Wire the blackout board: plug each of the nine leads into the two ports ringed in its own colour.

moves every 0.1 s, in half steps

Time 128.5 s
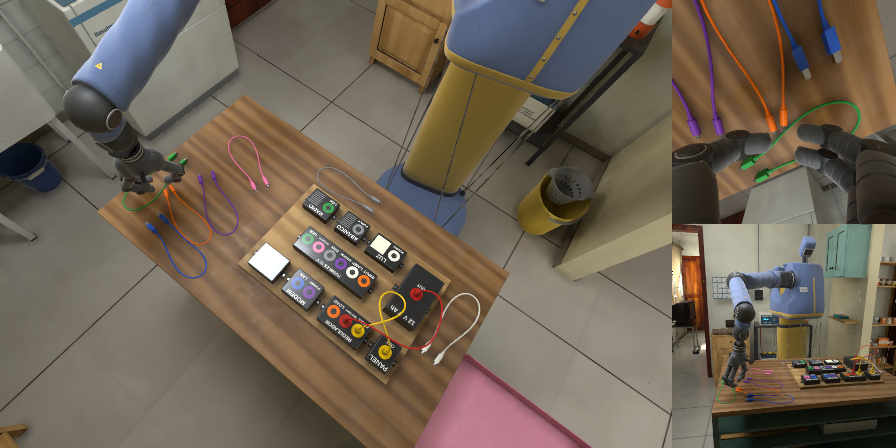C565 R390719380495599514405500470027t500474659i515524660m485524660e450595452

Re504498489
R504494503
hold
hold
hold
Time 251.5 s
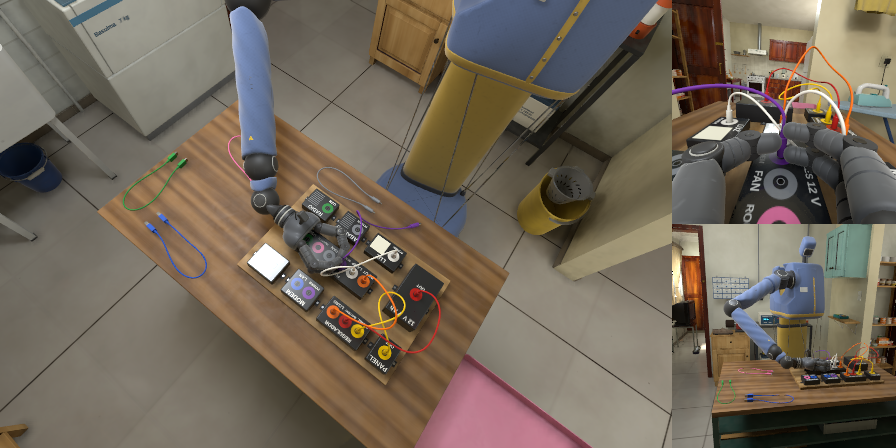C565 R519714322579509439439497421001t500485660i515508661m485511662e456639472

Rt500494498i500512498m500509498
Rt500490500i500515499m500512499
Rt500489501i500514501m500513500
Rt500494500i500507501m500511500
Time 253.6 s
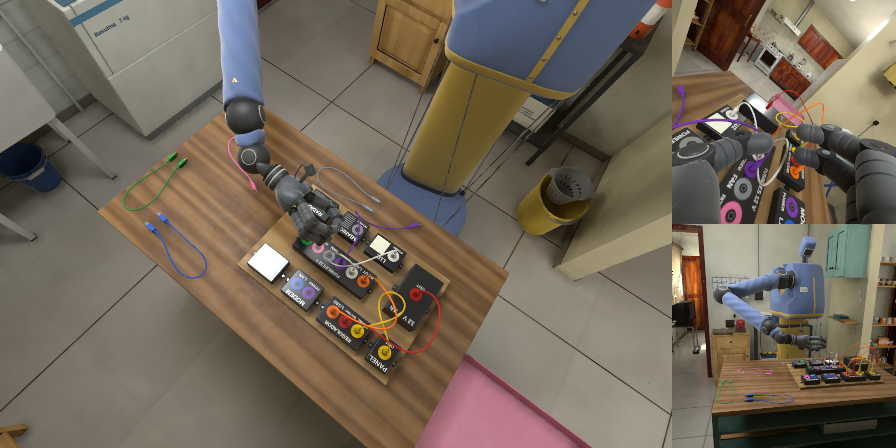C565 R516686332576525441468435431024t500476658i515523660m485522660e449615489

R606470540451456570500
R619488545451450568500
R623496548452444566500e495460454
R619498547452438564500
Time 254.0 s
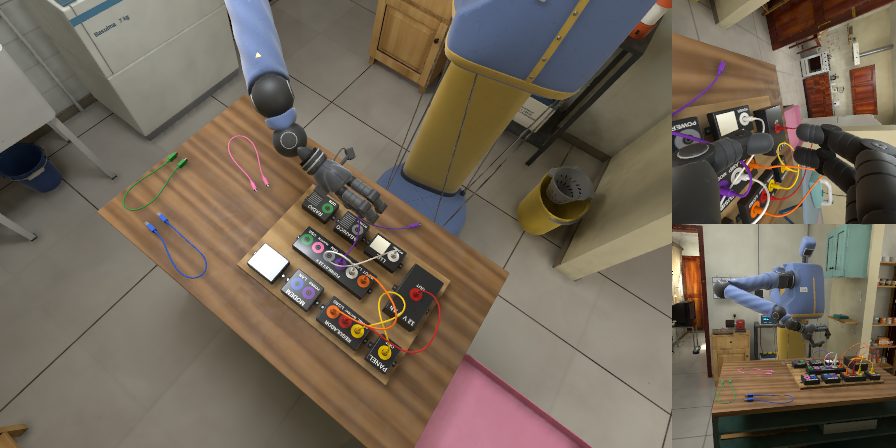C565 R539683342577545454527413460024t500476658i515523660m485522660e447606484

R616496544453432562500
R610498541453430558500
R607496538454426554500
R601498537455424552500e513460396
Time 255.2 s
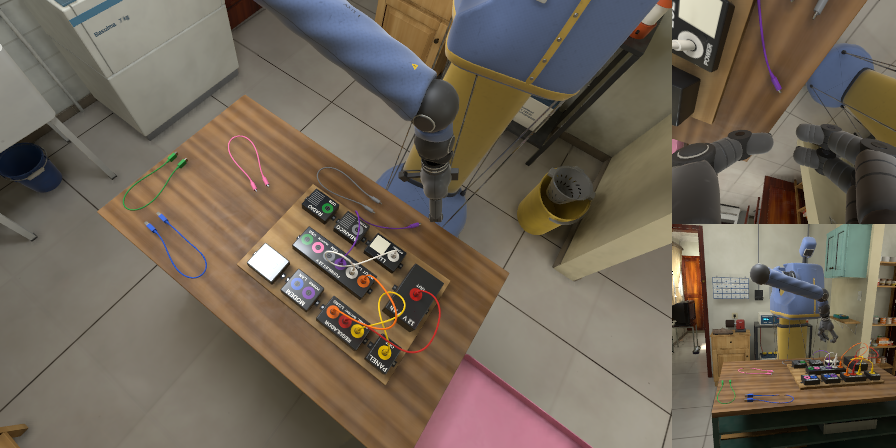C565 R582701360532595499507498600024t500476658i515523660m485522660e467584412

R504584501490428537500e578502387
R504572503494444527500e567510414
R504548503499470516500
R502526502500488508500
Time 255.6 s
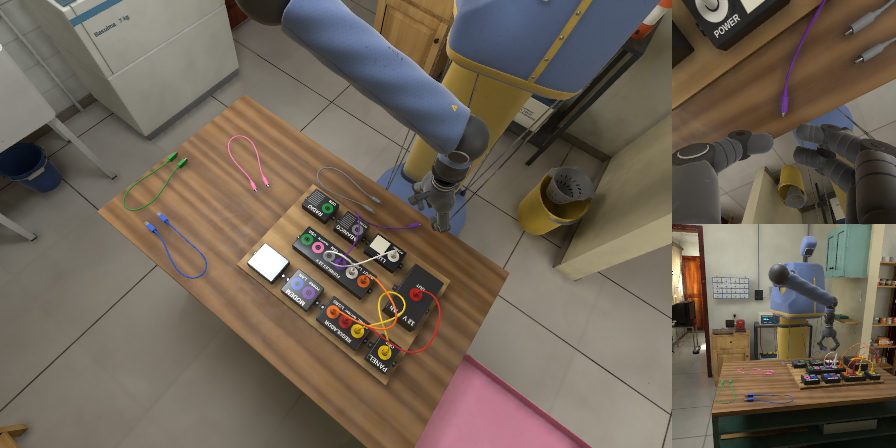C565 R582715360513599503468501595024t500476658i515523660m485522660e481584393

hold
R502500500
hold
hold
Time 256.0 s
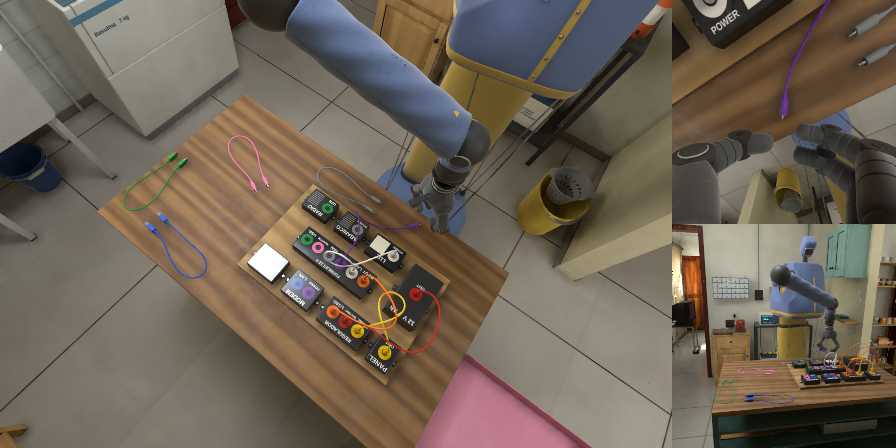C565 R582718361511599504466500594024t500476658i515523660m485522660e482585392

hold
hold
R504500501
hold
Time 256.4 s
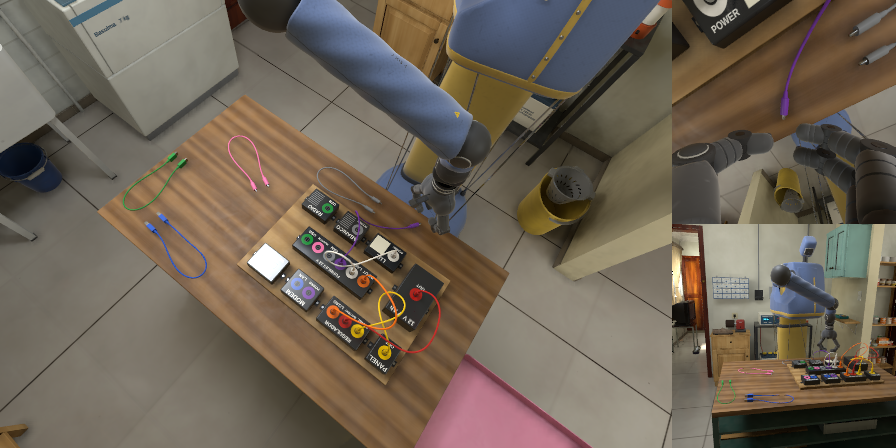C565 R582718360511599504466500594024t500476658i515523660m485522660e483585392

hold
hold
R494508499
R485518495500502500500
R471522490500504500500
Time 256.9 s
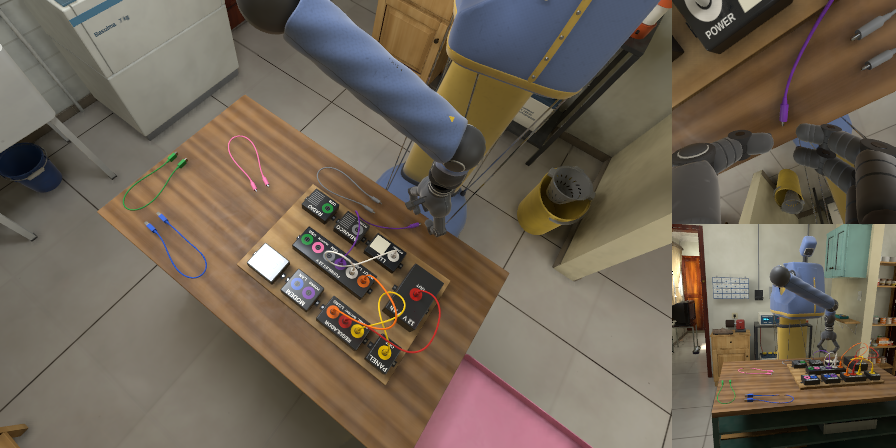C565 R580721360511599504467500594024t500476658i515523660m485522660e482587392

R464522487500504500500
R470522488
R481522492500502500500
R493520496
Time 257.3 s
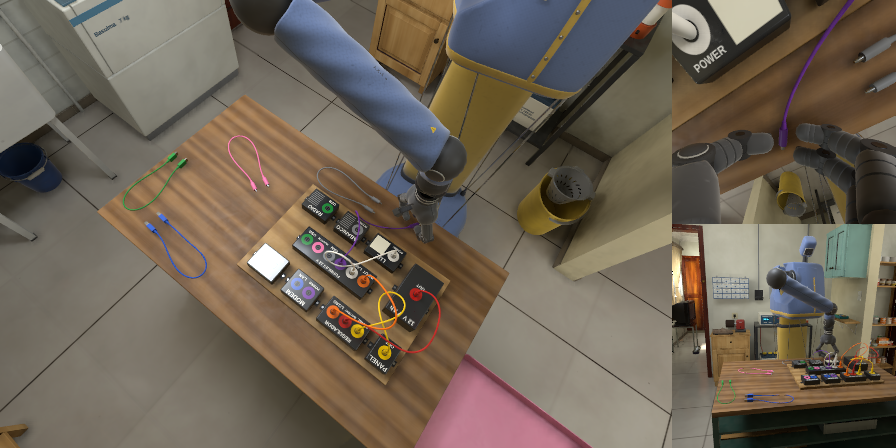C565 R574726357511599504468500595024t500476658i515523660m485522660e479590396

R498520500
R502516500
R502512500
R502510500
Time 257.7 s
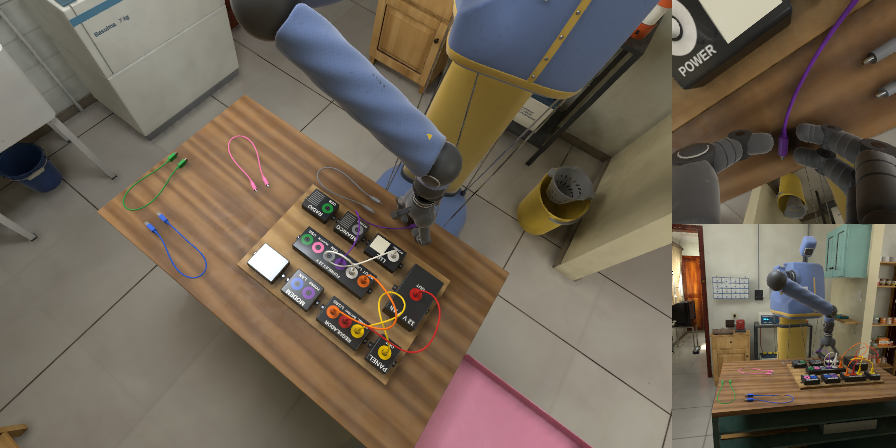C565 R573730357511599504469500595024t500476658i515523660m485522660e479593396

R502508500
hold
Ri500500501
R504500501
hold
Rt500504500i500497501m500496500
Ri500496501m500495500
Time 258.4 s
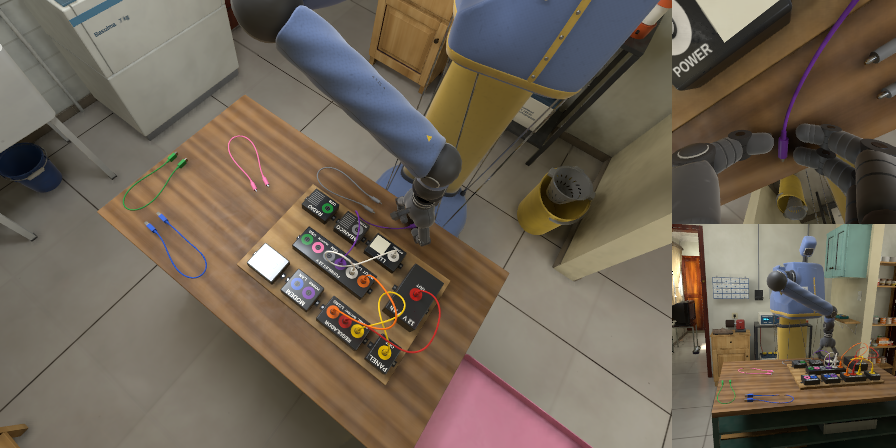C565 R573730357511599504469499595023t500477658i515522659m485522660e479593396

Rt500504500m500495500
Rt500503500i500496501m500495500
Rt500503500i500496501m500495500
Rt500503500i500496501m500495500
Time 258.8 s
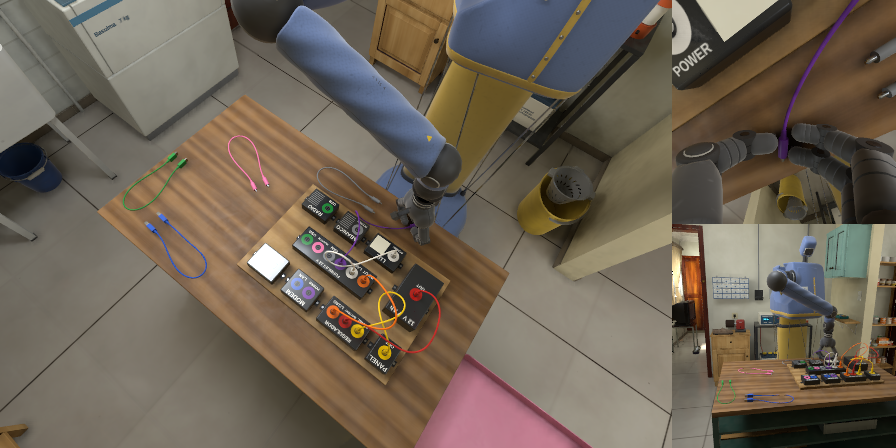C565 R573731357511599504469500595014t500481659i515518659m485516660e479594396

Rt500503500i500496501m500495500
Rt500504500i500496501m500495500
Rt500501500i500496501m500498500
R502500500t500498500i500496501m500500499
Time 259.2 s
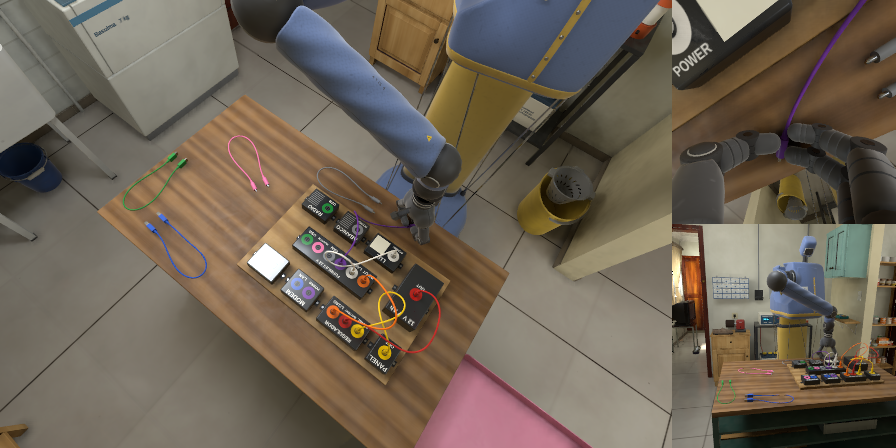C565 R573730357511599504469500595005t500484659i515513659m485512661e479594396

R502502500i500496501
Ri500496501
Rt500501500i500501501
Rt500504498i500499500m500497499
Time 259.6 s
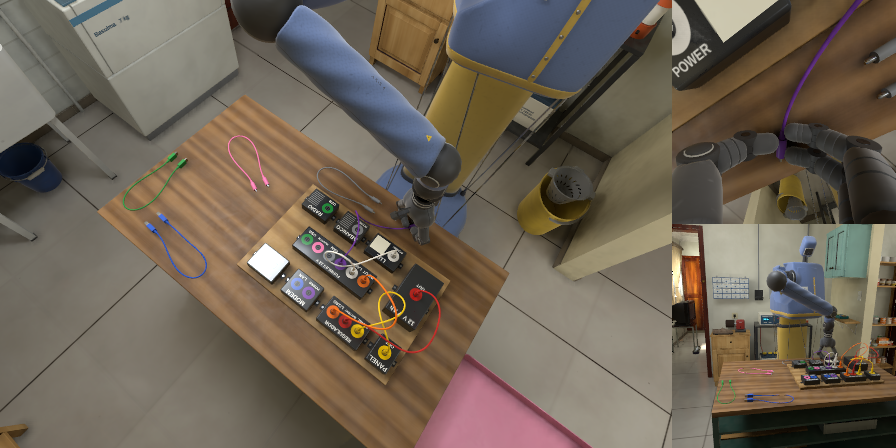C565 R573731357511599504469500595006t500482659i515510659m485512660e479594396

hold
Ri500499500
Rt500503499
hold
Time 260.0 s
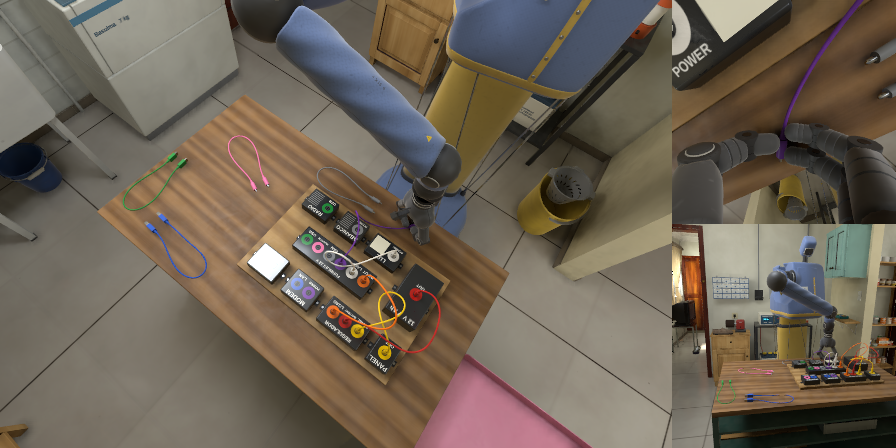C565 R573731357511599504469500595005t500484658i515510659m485511660e479594396

hold
R504488501
R504474501
R504448501498500500500t500503499
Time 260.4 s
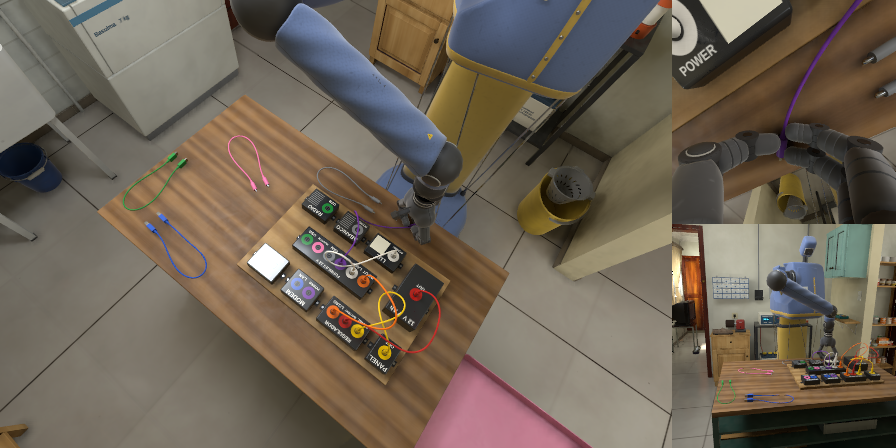C565 R573729357511599504469500595004t500484658i515511660m485511660e479592396

R502424502496506497500t500504499i500498499m500497499
R498406500496524489500t500504498i500497499
R492400498500544482500t500505498m500496498e440460582
R481410492505564475500i500496498m500495497e432480603
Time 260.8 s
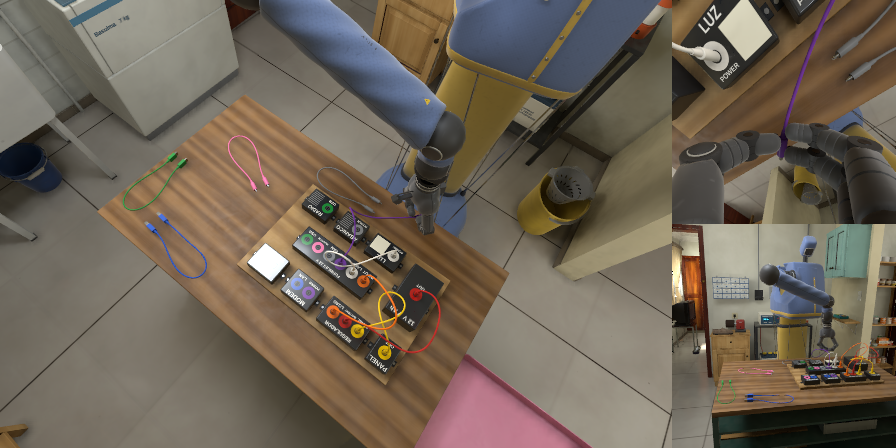C565 R572711357518598499485504599004t500485658i515510660m485511660e471584407

R472426486513578468500t500506497m500494497e432500615
R459452479519586465500i500495498
R447466471524590462500m500493497
R439486469526592460500t500507496e447548620
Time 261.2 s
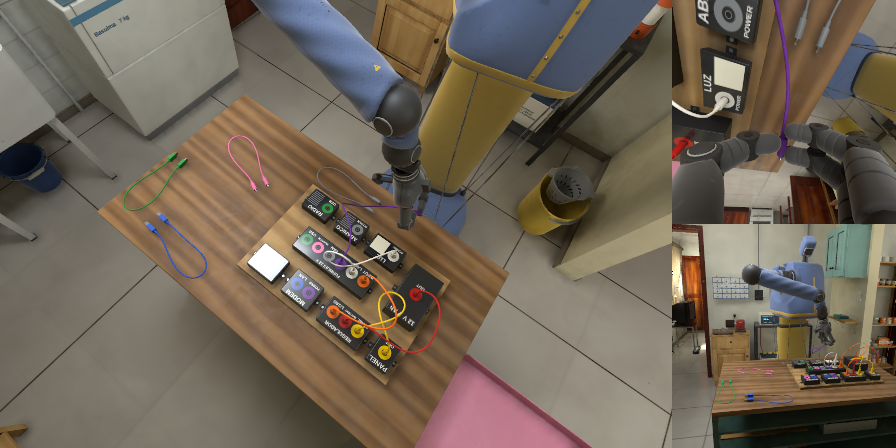C565 R565699352539592494544487589003t500485659i515510660m485511660e458586430

R433492466528590461500t500508496i500494497e458548614
R430498465533588460500m500492496e468548598
R426500464537586457500t500509495i500493497e475546591
R424500464540584453500e481548584
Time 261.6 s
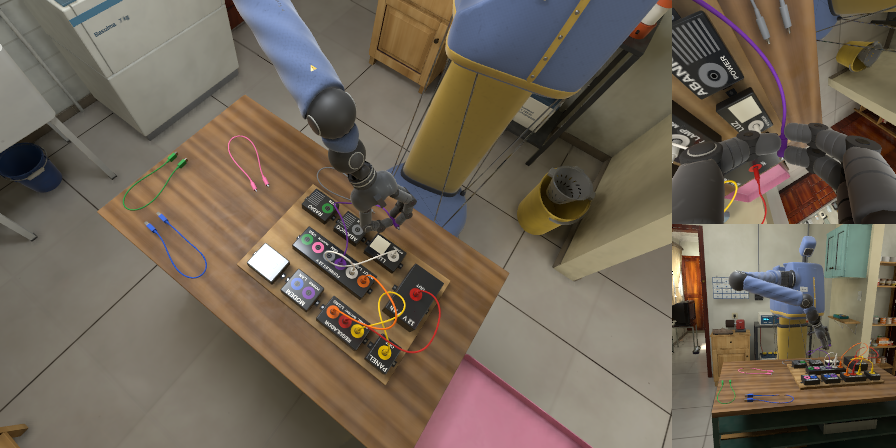C565 R550698344557580483579452539003t500485659i515509660m485511661e451595451

R422498462541582451500t500510494i500493496m500491495e486546581
R422498462543578452500
R419498459545574448500t500511494i500492496m500490495
R417500458546572446500
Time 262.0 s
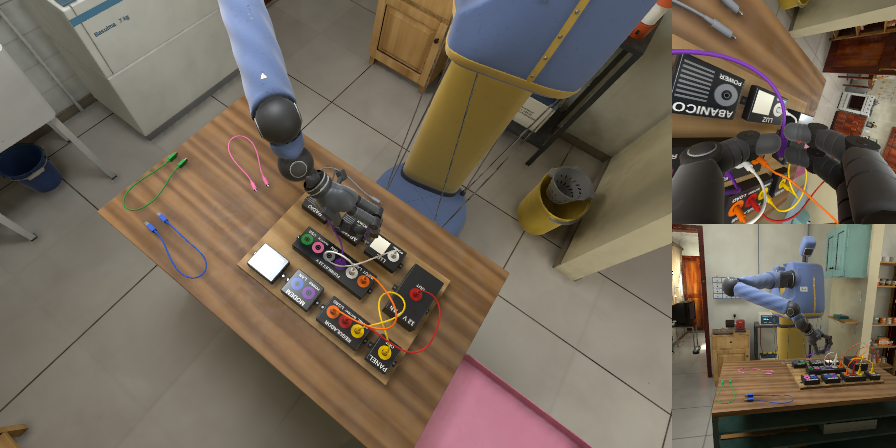C565 R533697335570565470559424474003t500485659i515509660m485511661e449605464

R415500458546568444500t500512493i500491495m500489494
R413498458549564441500
R409498455550560437500t500513492i500491495m500488494e508552522
R407500455550556435500e510556512
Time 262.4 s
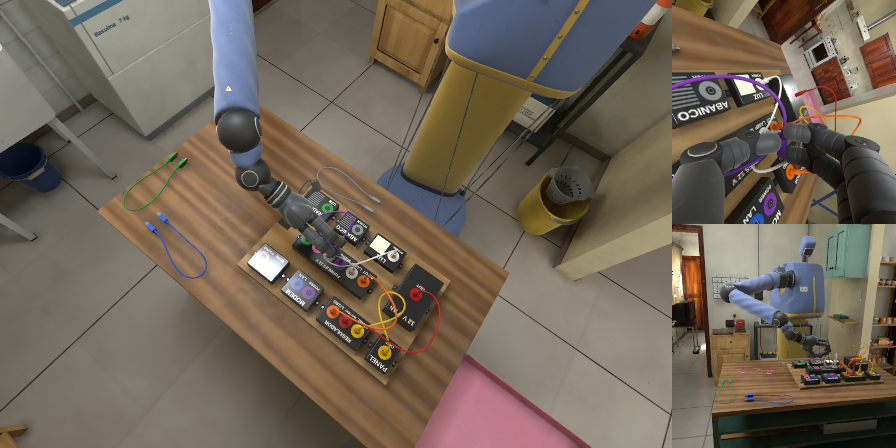C565 R516697327576549457511426434002t500485659i515509660m485511661e449615471

R407498455549550432500t500514491i500490494m500487493
R411502455549544430500
R421506455547538432500t500515490i500489493m500486492
R449520459541530441500
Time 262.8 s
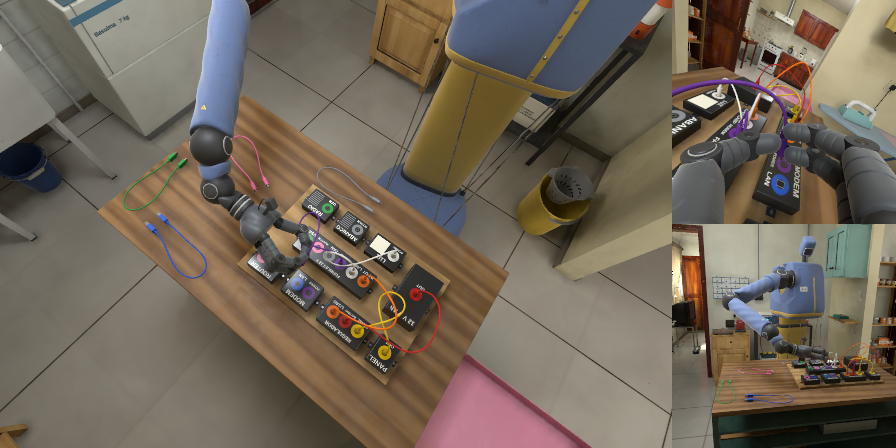C565 R494697316578526444451470418002t500485659i515508660m485511661e453629471

R475534462534520452500t500516490
R507542465522512472500
R532544464511506488500t500517489i500488493m500485491
R544530466e518528463
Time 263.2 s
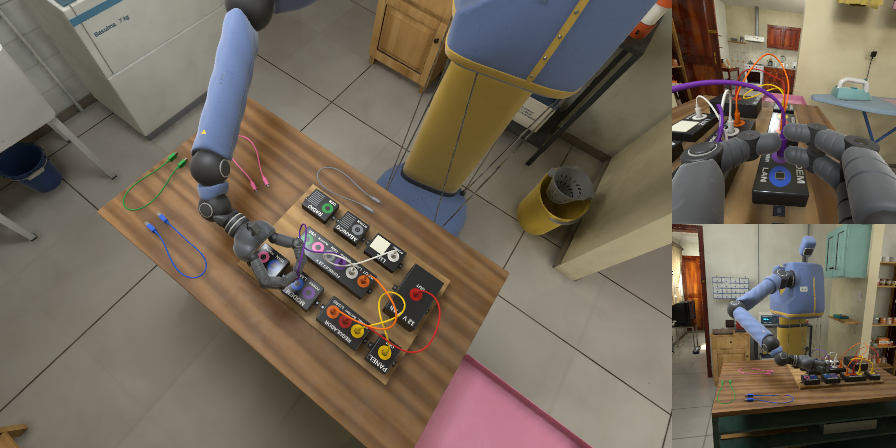C565 R491704309578518440440497420002t500485659i515508660m485511661e458641464

R542514474t500516490m500485492
R530500482t500515491i500490494m500486493
R520498490
R511496496
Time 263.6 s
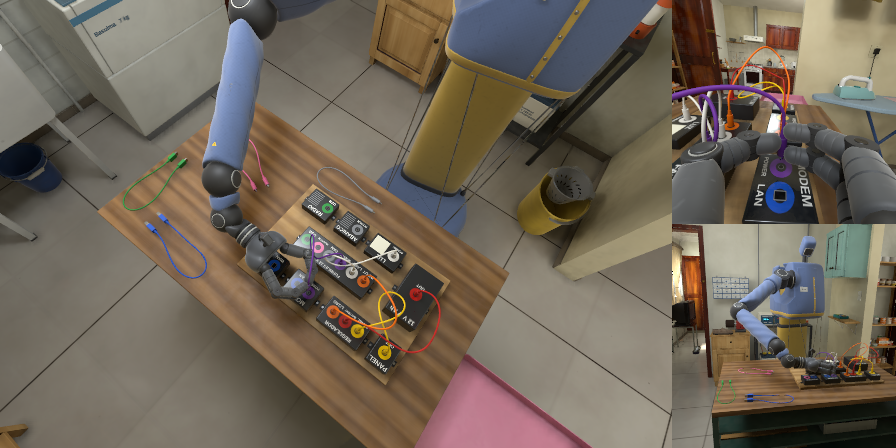C565 R498708303578518440439498421002t500485660i515508660m485511661e460643460

hold
hold
hold
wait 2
R502502500502500498500
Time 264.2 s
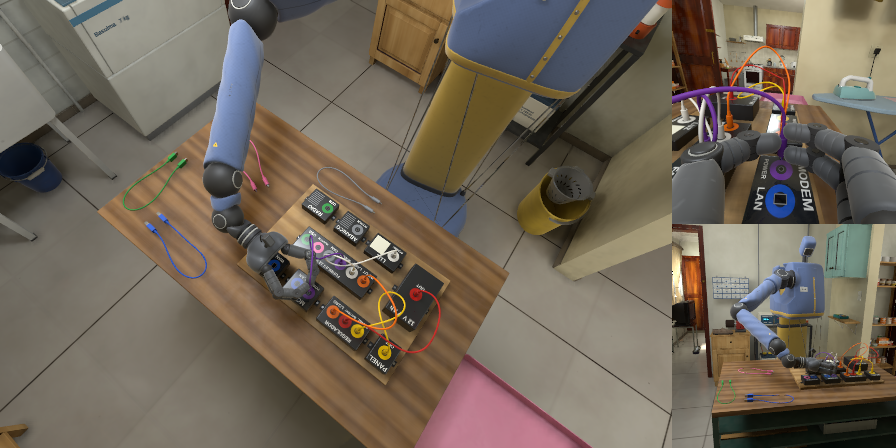C565 R499708303578518440439498421002t500485660i515508660m485511661e460643460

R500506500505502495500
R500508500505502495500
R500508500
R500506500500500498500
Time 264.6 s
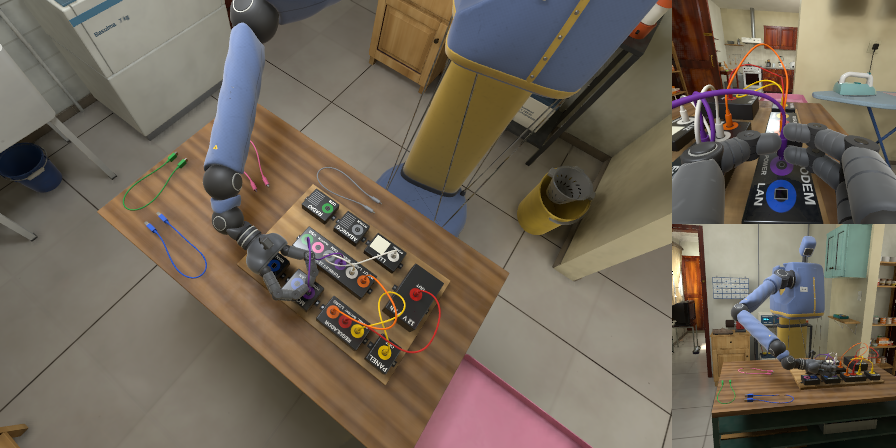C565 R498710303578518440439502421002t500485660i515508660m485511661e461645459

R502508500
R506506499
R509506498
R507506497
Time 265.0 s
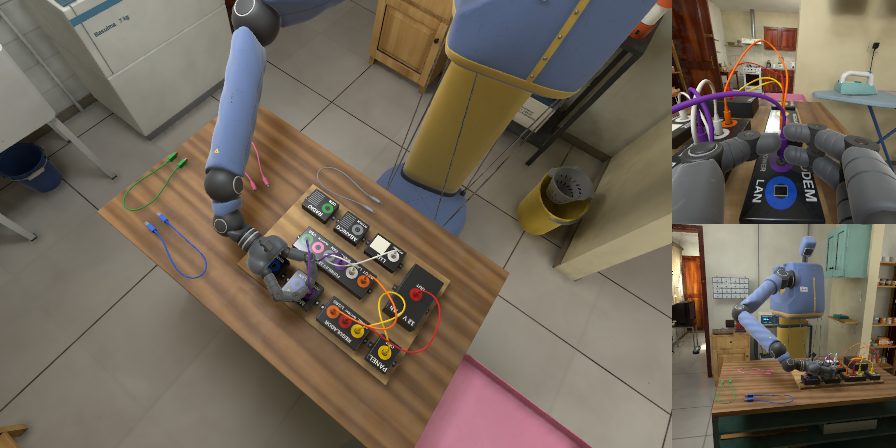C565 R499712302578517440439502421002t500485660i515508660m485511661e462646458

R504506501
R502508502
R502510502t500516490i500488494m500485492
R504496501t500518488i500487492m500484490
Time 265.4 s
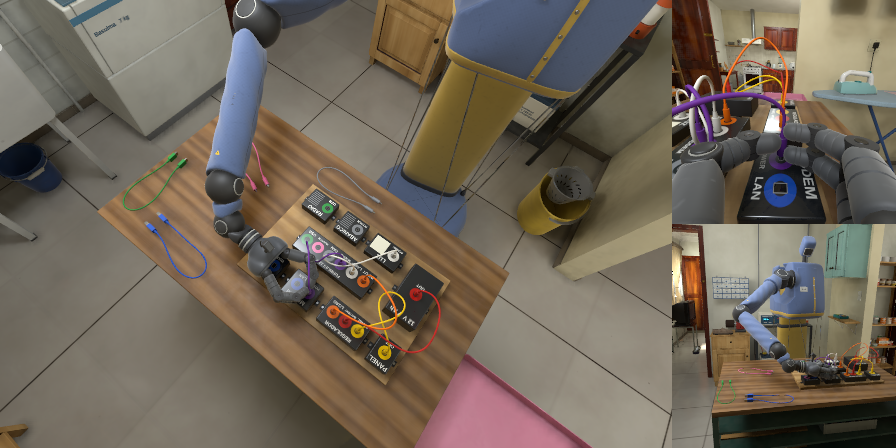C565 R498713302578517440439502421002t500485660i515508660m485511661e462647458

Rt500519487i500486492m500483490
R504494501
hold
hold
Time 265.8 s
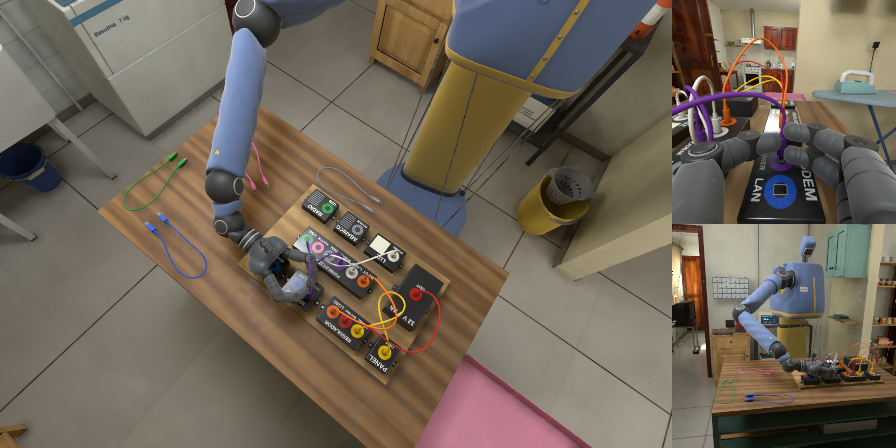C565 R499713302578517440439502421002t500485660i515508660m485511661e462647458

hold
Rt500517489i500487492m500484491
Rt500516490i500488493m500485492
hold
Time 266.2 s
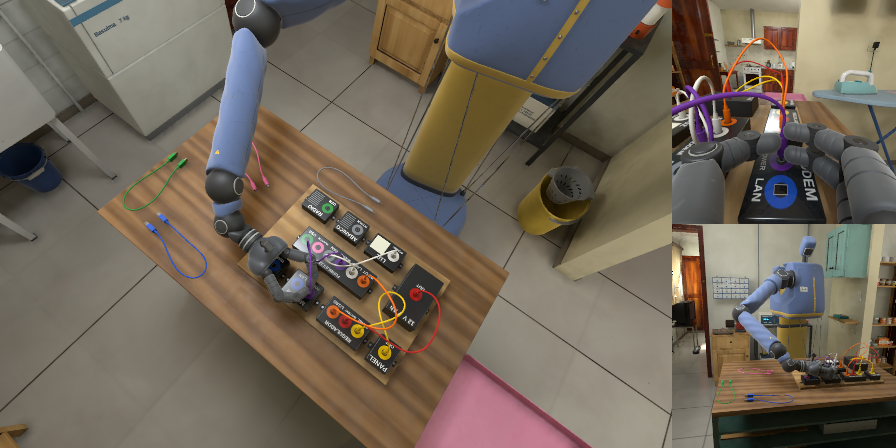C565 R499713302578517440439502421002t500485660i515508661m485511662e462647458

R504492501
R502492502
R501494504
R501500504
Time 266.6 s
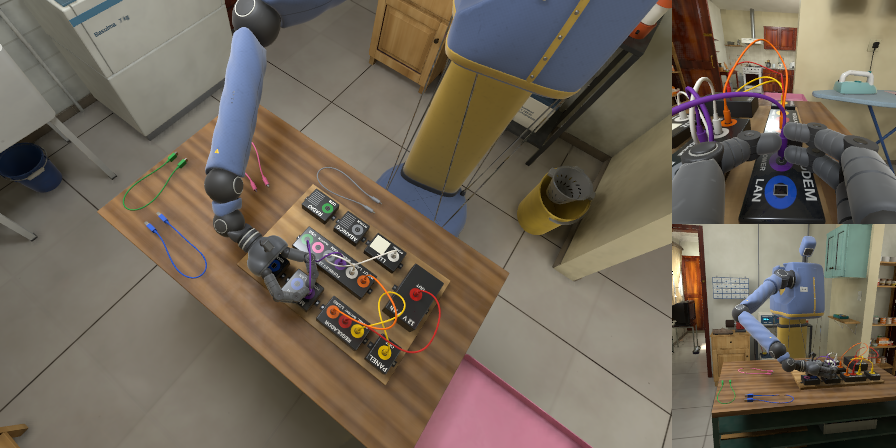C565 R498712302578517440439502421002t500486660i515509661m485511662e462646459

R504506503
R504508503
R504506503t500516490m500484491
R502508502t500518488i500486491m500483490
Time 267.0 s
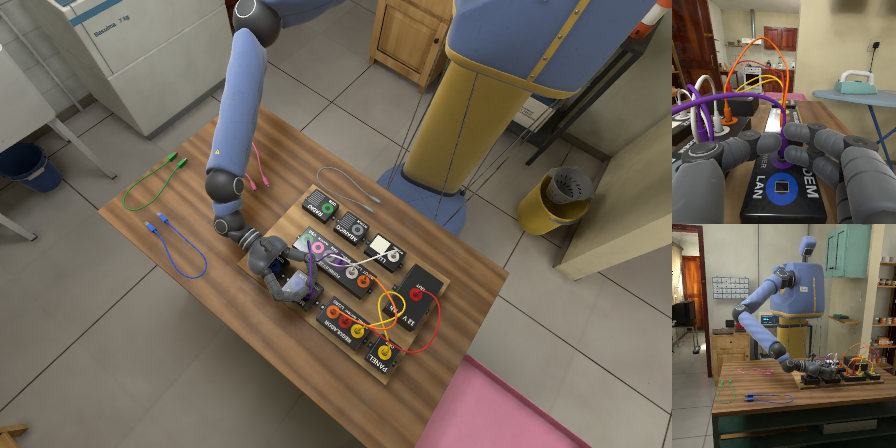C565 R498713303578517440439502421002t500486660i515509661m485512662e462647458

R502512500t500520487i500484490m500481489
R504514501t500521486i500483489m500480488
R504516503
R501518504
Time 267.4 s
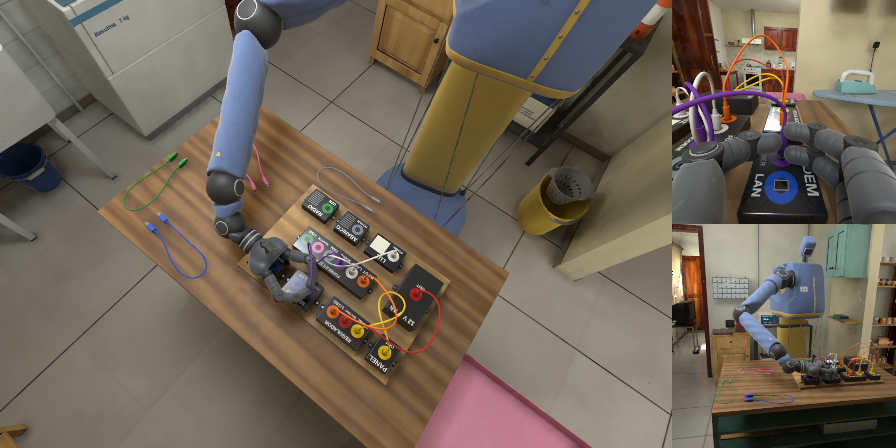C565 R499715302578517440439502421002t500486660i515509662m485511662e463648457

R501520504
R501524504
R501528504
R501532504
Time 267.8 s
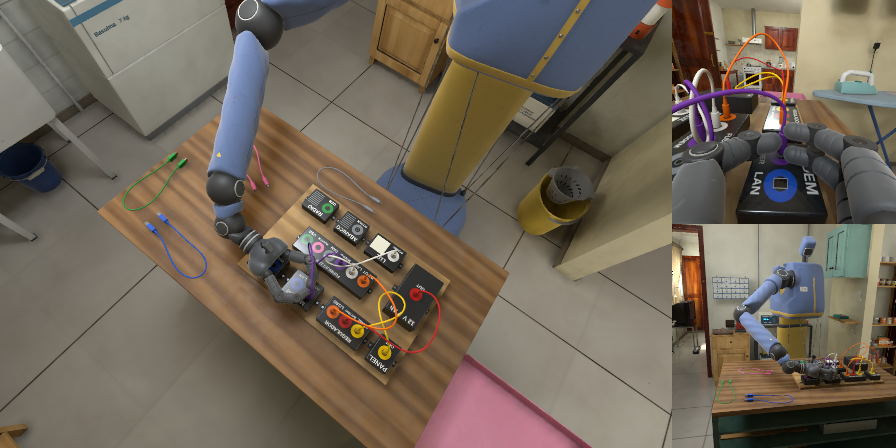C565 R499715302578517440439501421002t500486660i515509662m485511662e463648456

R501536506
R500500500500500500500
hold
R500500498
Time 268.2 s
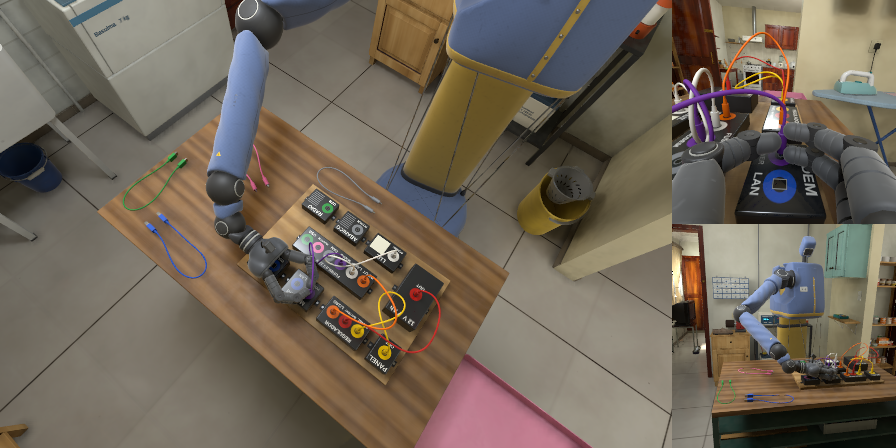C565 R498715302578517440439499421002t500485661i515508662m485510662e463648457

hold
hold
hold
R504502503
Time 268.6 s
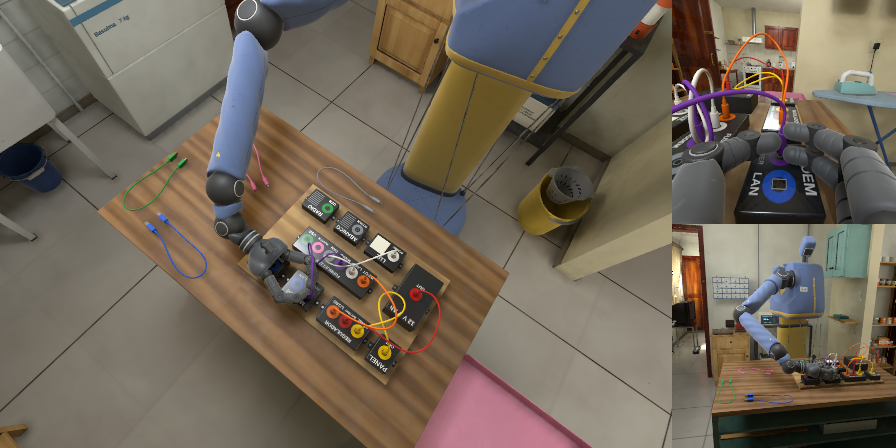C565 R498715302578517440439500421001t500485661i515508662m485510662e463648457

R505500505
hold
hold
hold
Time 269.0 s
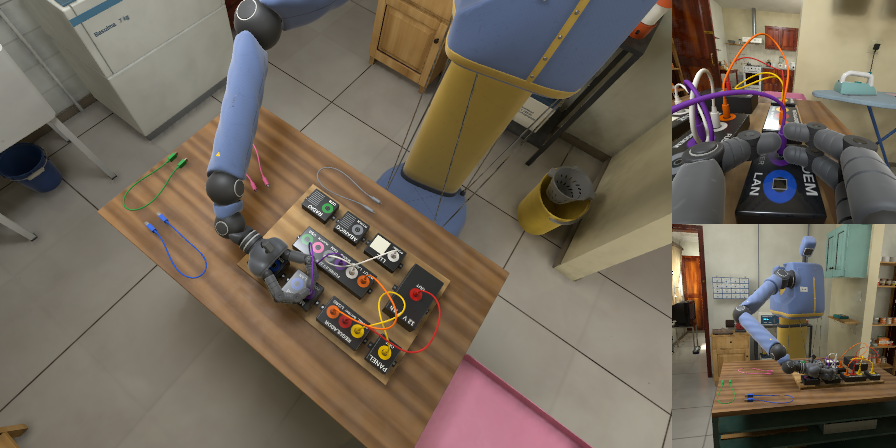C565 R499715302578517440439500421001t500485661i515508662m485510662e463648458

R505502503502500498500
R504506503505500497500
R504510503
R505514503
